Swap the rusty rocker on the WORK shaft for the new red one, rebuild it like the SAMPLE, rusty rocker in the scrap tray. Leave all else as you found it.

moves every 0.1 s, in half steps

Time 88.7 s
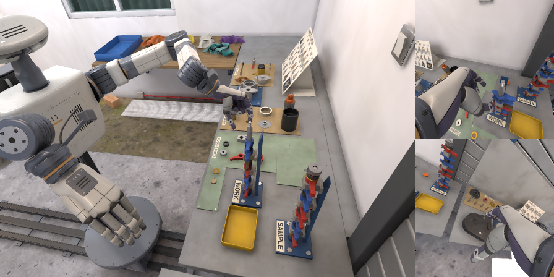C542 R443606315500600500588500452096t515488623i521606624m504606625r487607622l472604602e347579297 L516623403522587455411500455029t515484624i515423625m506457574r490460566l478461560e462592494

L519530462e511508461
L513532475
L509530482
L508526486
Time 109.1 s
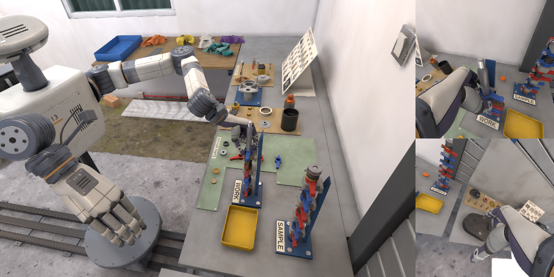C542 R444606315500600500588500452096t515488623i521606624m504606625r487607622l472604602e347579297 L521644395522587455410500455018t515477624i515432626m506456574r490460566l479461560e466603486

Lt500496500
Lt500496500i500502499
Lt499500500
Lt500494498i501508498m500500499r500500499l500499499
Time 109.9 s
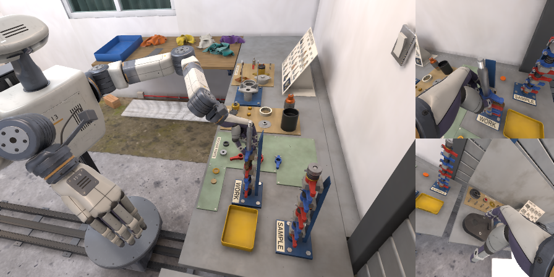C542 R444606315500600500588500452096t515488623i521606624m504606625r487607622l472604602e347579297 L521644395522587455410500455012t515473624i516435625m506456571r490460563l479461557e466603486

L499448498m500500497r500500497
L498434499m500500497r500500497l500500498
L498428499m500500497r500500497l500500498e495462495
L498424499
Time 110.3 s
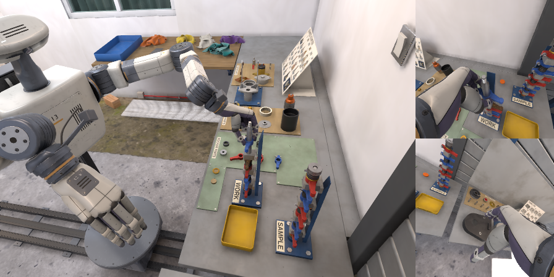C542 R444606315500600500588500452096t515488623i521606624m504606625r487607622l472604602e347579297 L521632395522587455410500455012t515473624i516435625m506456567r491460559l479460554e465598485

L498424499m500500497r500499498l500499498
L498424499
L500426500
L500424500t503483495m500499498r499499499l500499499
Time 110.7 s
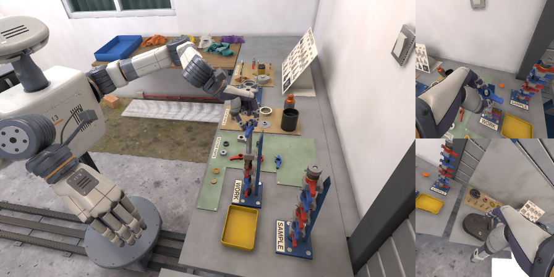C542 R444606315500600500588500452096t515488623i521606624m504606625r487607622l472604602e347579297 L521616395522587455410500456012t515473624i516435625m506456564r491459557l479459552e464591484

L510436517
L526456542e491482525
L542482572500498500500r500499499e491496547
L552504589e492512558
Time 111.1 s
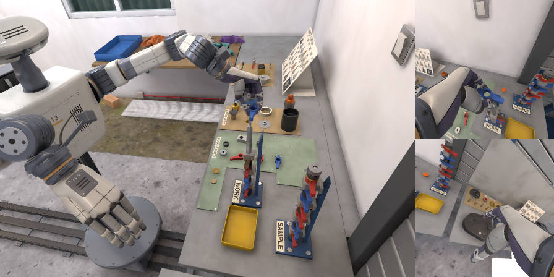C542 R444606315500600500588500452096t515488623i521606624m504606625r487607622l472604602e347579297 L525606403522587455411500455013t515473624i516435625m506455562r490458557l478459551e463588488

L552526589500496500500e492522560
L548550582500492500500
L541568570500486500500
L535582562500484500500
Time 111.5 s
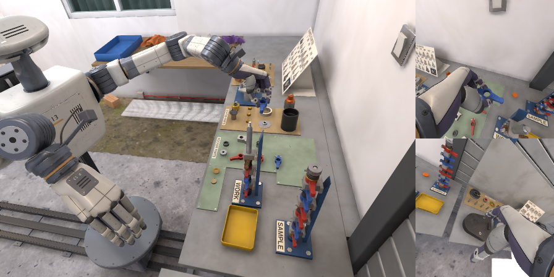C542 R444606315500600500588500452096t515488623i521606624m504606625r487607622l472604602e347579297 L535615420525587457413500450013t515473624i516435625m506455562r490458556l478459551e461594499

L532586557500484500500
L531590559500482500500
L532588557501482498500e497528520
L532588555501482498500
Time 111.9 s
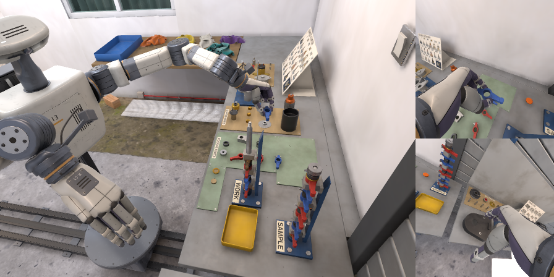C542 R444606315500600500588500452096t515488623i521606624m504606625r487607622l472604602e347579297 L542634432530587460420500440013t515473624i516435625m506455562r490458556l478459551e461601504

L532588555500484500500
L532590555500484500500
L532586557500482500500
L532588557500482500500e499528502
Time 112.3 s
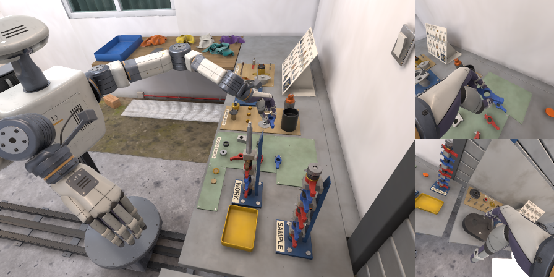C542 R444606315500600500588500452096t515488623i521606624m504606625r487607622l472604602e347579297 L549652443535587464428500431013t515473624i516435625m506455562r490458556l478459551e460608506

L531586554500484500500e501528498
L531586554500484500500e502528494
L530588556500482500500e503532490
L532586555501482498500e504534485
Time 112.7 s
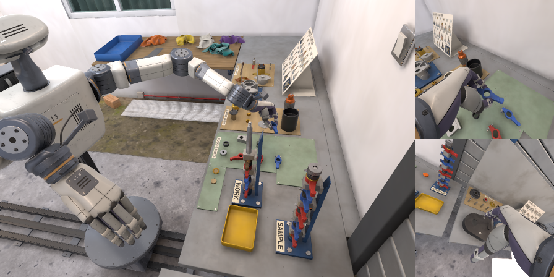C542 R444606315500600500588500452096t515488623i521606624m504606625r487607622l472604602e347579297 L556670455538587468437500423013t515473624i516435625m506455562r490458556l478459551e460614505

L528588549500484500500e503536482
L522584539500488500500e504536478
L517582530500492500500e505536474
L510580517501494498500e503536474
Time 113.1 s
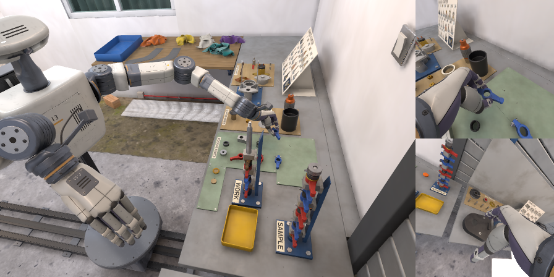C542 R444606315500600500588500452096t515488623i521606624m504606625r487607622l472604602e347579297 L561689464541587472444500417013t515473624i516435625m506455562r490458556l478459551e462622501

L504570507
L499558502
L500544500
L500528500
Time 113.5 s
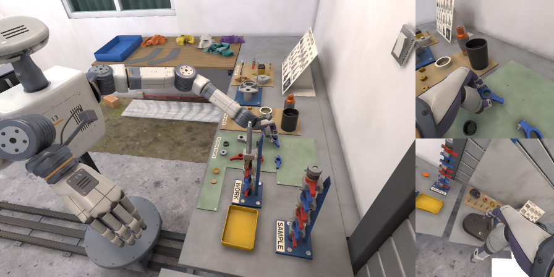C542 R444606315500600500588500452096t515488623i521606624m504606625r487607622l472604602e347579297 L562701465542586472445500416013t515473624i516435625m506455562r490458556l478459551e462629496

L500516500
hold
L498500499t504483495i502518494r500499500
hold
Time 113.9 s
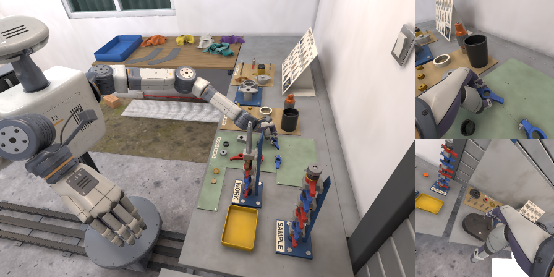C542 R444606315500600500588500452096t515488623i521606624m504606625r487607622l472604602e347579297 L562703465542586472445500416013t516473624i516435625m506455562r490458556l478459551e462630495

hold
hold
Lt500487497i502514496
Lt500496499i501505499
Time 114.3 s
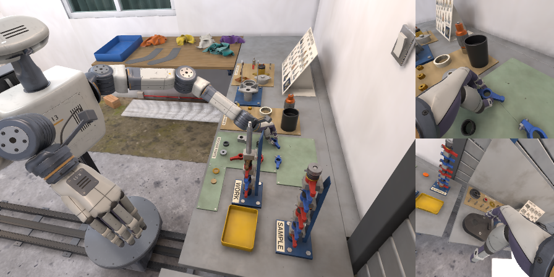C542 R444606315500600500588500452096t515488623i521606624m504606625r487607622l472604602e347579297 L562703465542586472445500416013t518473624i515435625m506455562r490457556l478459551e462630496

Lt500501500i500499500
Lt500503500i500497500
Lt500504500i500495500
Lt499511500i500487500m500501505r500501502l500500503
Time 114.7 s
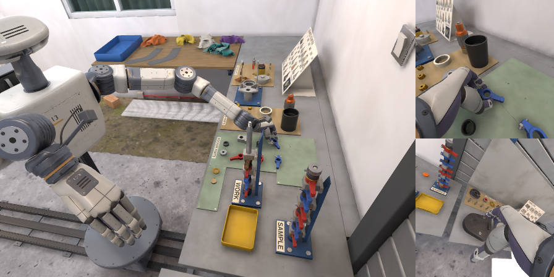C542 R444606315500600500588500452096t515488623i521606624m504606625r487607622l472604602e347579297 L562703465542586472445500416018t517476624i515432625m506455562r490457556l478459551e462630496

Lt498508500i500490500m500502507r500502506l500501503
Lm500501508r500501504l501502506
Lm500500506l500501504
Lm500500505r500500502l500500503
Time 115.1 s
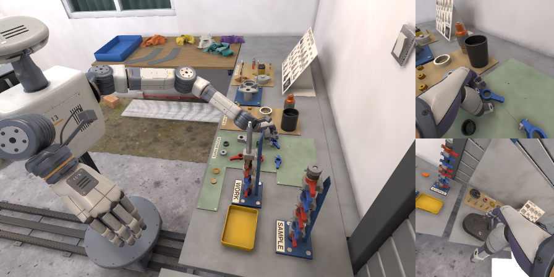C542 R444606315500600500588500452096t515488623i521606624m504606625r487607622l472604602e347579297 L562703465542586472445500416030t516484624i515422625m506457571r490459561l479460556e462630496

Lm500500503l500500502
Lr500500502
L500496500r500500502
L500478500l500500501
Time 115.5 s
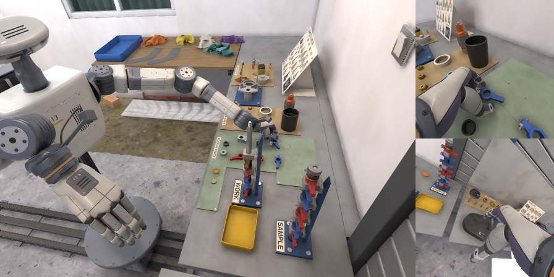C542 R444606315500600500588500452096t515488623i521606624m504606625r487607622l472604602e347579297 L562703465542586472445500416030t515484624i515422625m506457574r490459564l478460558e462630496

L499458498r500500502
L491432487499502502500
L478416475r500501501l501501501e498456531
L462416456500504500500r500501501e496452530
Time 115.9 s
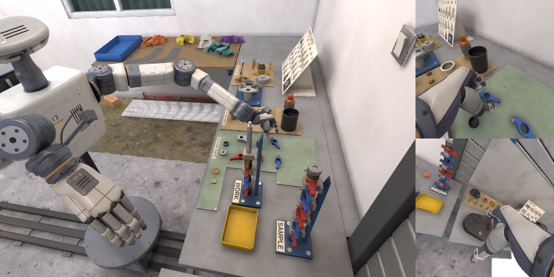C542 R444606315500600500588500452096t515488623i521606624m504606625r487607622l472604602e347579297 L559688461542587472444500417030t515484624i515422625m506457574r490459565l479461560e461623501

L448428442e496462522
L440436433500504500500e498470514
L439438429500506500500e500476506
L440442431502506501500e502480499
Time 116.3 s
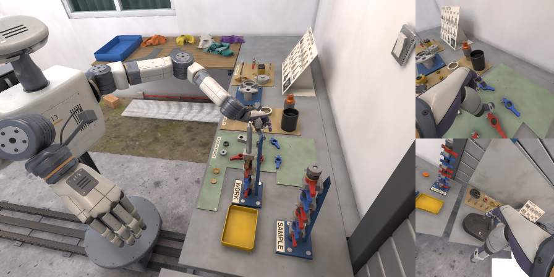C542 R444606315500600500588500452096t515488623i521606624m504606625r487607622l472604602e347579297 L547675448541586471441500419030t515484624i515422625m506457574r490460566l479461560e461617504

L439442429499506502500e504476495
L437442426499506502500
L439442429
L437440428500504500500
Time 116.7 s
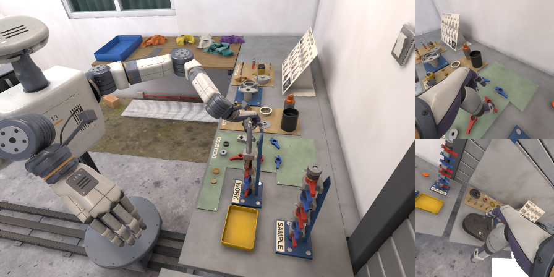C542 R444606315500600500588500452096t515488623i521606624m504606625r487607622l472604602e347579297 L534663433540587470439500421030t515484624i515422625m506457574r490460566l479461560e462612502

Re498500499 L439442429500506500500e510474472
L439440429500506500500
L439440429499506502500
L439440429499506502500
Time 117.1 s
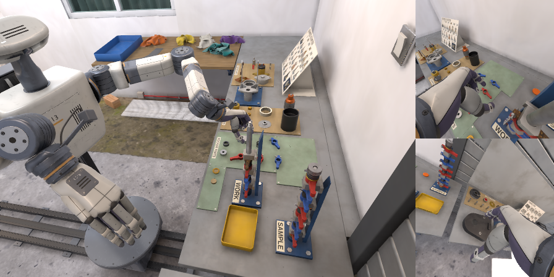C542 R444606315500600500588500452096t515488623i521606624m504606625r487607622l472604602e347579297 L521650418538587468436500424030t515484624i515422625m506457574r490460566l479461560e464607495

L439442429e511470447
L444444426e510470441
L454448427500496500500e509472432
L481468441500488500500
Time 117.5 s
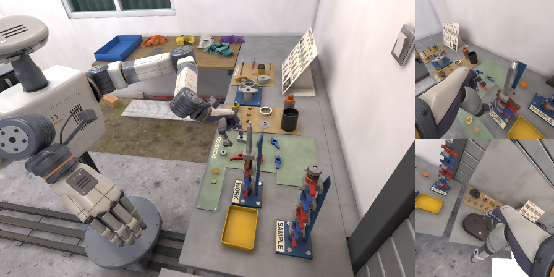C542 R444606315500600500588500452096t515488623i521606624m504606625r487607622l472604602e347579297 L510639404539586468436500423030t515484624i515422625m506457574r490460566l479461560e466602483

L508488457500478500500
L525504470500474500500
L529516477500476500500
L530524483500484500500
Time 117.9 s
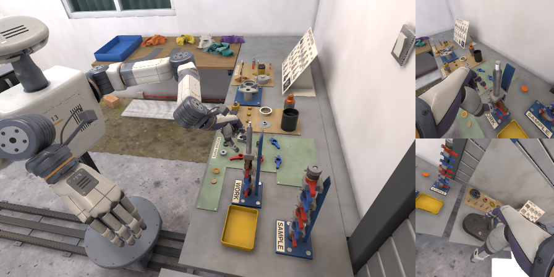C542 R444606315500600500588500452096t515488623i521606624m504606625r487607622l472604602e347579297 L515640398543587475450500413030t515484624i515422625m506457574r490460566l479461560e467602469

L525530486500492500500
L520532489
L517530492
L514526494
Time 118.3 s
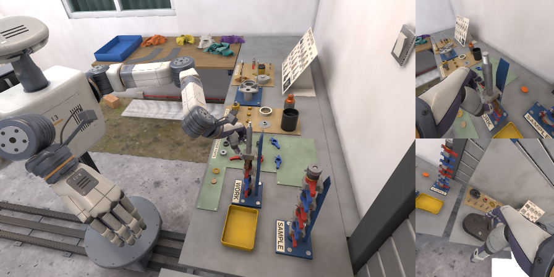C542 R444606315500600500588500452096t515488623i521606624m504606625r487607622l472604602e347579297 L519646396544587476452500412030t515484624i515422625m506457574r490460566l479461560e467605465

L512524493e499504487
L507514496
L502504499
hold
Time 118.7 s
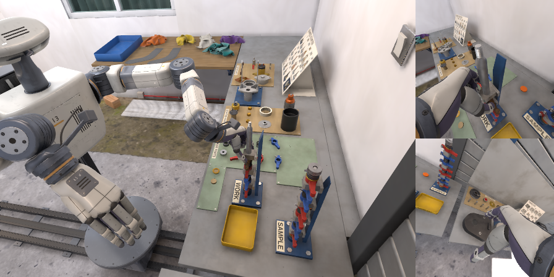C542 R444606315500600500588500452096t515488623i521606624m504606625r487607622l472604602e347580297 L520649395544587476452500412030t515484624i515422625m506457574r490460566l479461560e467606463

hold
Lt500495500i500505500
hold
Lt500495500i500505500
